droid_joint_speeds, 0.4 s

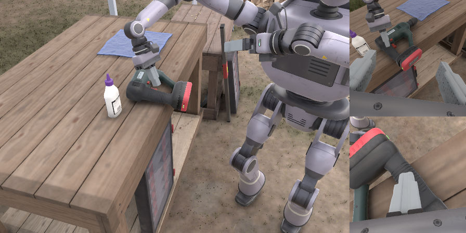R joints -43 128 17 75 -27 73 -103, 462 -417 94, -2 43 -90, 100 5 1, 0. L joints 108 21 -85 94 138 -41 126, 386 -117 302, -11 -90 -43, -91 27 -32, 94. Torso joints 318. Camera 1105 280 697, -56 -53 -63, -67 74 -2

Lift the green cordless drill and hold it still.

[0.12, 0.06, -0.07, 0.22, -0.21, -0.14, -0.02, 0.15, 0.00, 0.00, 0.00, 0.00, 0.00, 0.00, 0.00, 0.00, 0.000]
